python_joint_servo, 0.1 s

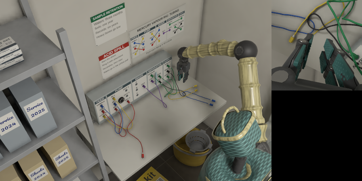R joints 144 30 2 88 -33 -56 81, 781 -505 138, 0 -4 -100, 98 20 0, 26. Torso joints 577. Base. Camera -166 687 1539, 56 -44 -71, -67 -74 -7
arm.servo_j([2.519, 0.528, 0.030, 1.543, -0.582, -0.983, 1.407])
arm.gripper.move(0.026)
torso.move(0.577)
base.move(0.000, 0.000, 0.000)

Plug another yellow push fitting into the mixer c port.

arm.servo_j([2.508, 0.529, -0.024, 1.546, -0.550, -0.947, 1.511])
